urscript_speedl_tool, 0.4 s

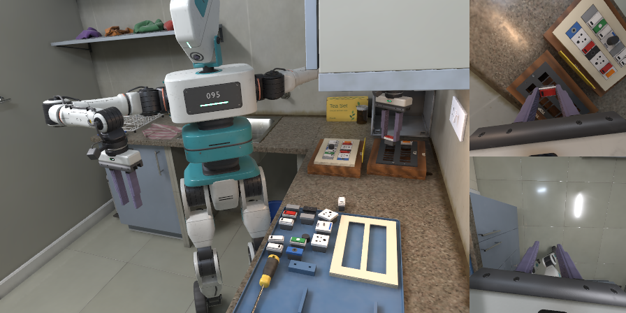R -367 492 878, 0 100 0, -87 0 49, 46. L 574 529 1278, -1 100 -1, -51 0 86, 44. Base. Camera 666, -4 39 92, 99 11 0

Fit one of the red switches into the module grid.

speedl(in_tool([0.000, 0.000, 0.000, 0.00, 0.00, 0.00]), a=5) # right
rq_move(164) # right
speedl(in_tool([-0.278, 0.040, 0.003, 0.00, 0.00, -1.10]), a=5) # left
rq_move(187) # left
set_base([0.000, 0.000, 0.000])
